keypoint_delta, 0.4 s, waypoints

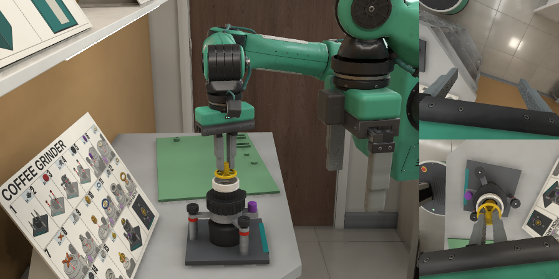R 23 390 938, 0 100 0, -94 0 -34, 12. L 171 257 555, 0 100 0, 13 0 -99, 110. Camera 1457, -1 34 94, 100 3 0

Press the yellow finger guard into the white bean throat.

R500502495488499495511499504 L500500500
